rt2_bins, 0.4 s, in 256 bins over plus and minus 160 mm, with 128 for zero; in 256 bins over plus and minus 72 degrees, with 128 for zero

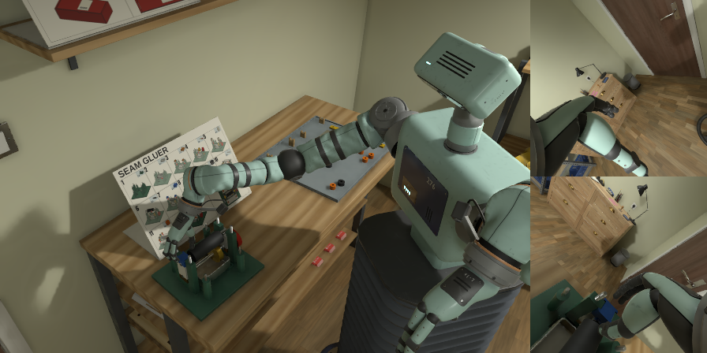R 645 -136 151, 0 0 -100, 81 59 0, 42, tips 12 9 105, 18 64 105, 3 64 106. L 318 392 475, 0 0 -100, -94 -34 0, 81, tips 13 10 103, 18 -89 104, 3 -90 105. Base. Camera 608 659 992, -18 -77 -61, -97 23 0

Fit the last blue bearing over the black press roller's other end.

0 105 97 161 128 128 113 134 129 135 128 128 129 128 128 129 128 128 128 128 128 128 128 0 128 128 128 128 128 128 128 128 128 128 128 128
